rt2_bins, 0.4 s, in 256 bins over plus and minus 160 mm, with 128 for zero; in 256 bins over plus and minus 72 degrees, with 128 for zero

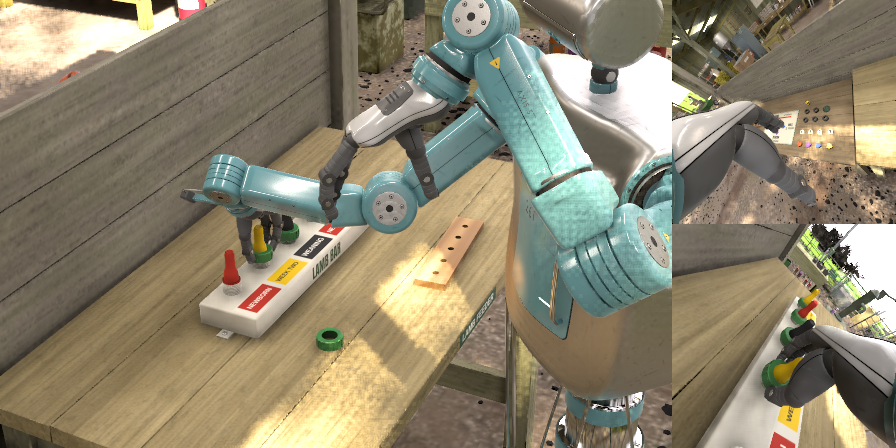R 487 -442 78, 0 0 -100, -71 -70 0, 40, tips 15 19 124, 24 74 125, 6 74 125. L 459 250 530, 0 0 -100, -100 0 0, 96, tips 15 12 123, 21 -106 124, 4 -106 125. Base. Camera 764 1272 1087, -21 -85 -48, -97 25 -2

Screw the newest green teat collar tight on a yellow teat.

0 128 128 128 128 128 146 139 127 117 130 129 134 129 128 135 130 128 128 128 128 128 128 0 128 128 128 128 128 128 128 128 128 128 128 128
